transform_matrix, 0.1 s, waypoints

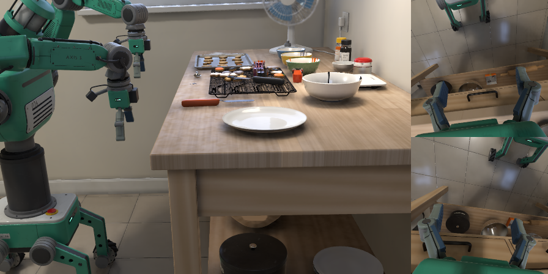R 477 -365 444, 2 11 -99, 5 99 11, 116. L 471 49 531, 0 0 -100, 0 100 0, 116. Base. Camera 713 -1592 829, 0 95 -32, 100 -1 -4
right matrix: -0.999 0.049 0.017 0.477 0.051 0.993 0.106 -0.365 -0.011 0.107 -0.994 0.444; gripper: 0.116
left matrix: -1.000 0.000 -0.002 0.471 0.000 1.000 0.002 0.049 0.002 0.002 -1.000 0.531; gripper: 0.116
base: 0.000 0.000 0.000

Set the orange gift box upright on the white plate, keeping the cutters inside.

right matrix: -0.993 0.116 0.038 0.485 0.122 0.965 0.234 -0.328 -0.010 0.237 -0.972 0.417
left matrix: -1.000 0.000 -0.001 0.471 0.000 1.000 0.001 0.049 0.001 0.001 -1.000 0.530
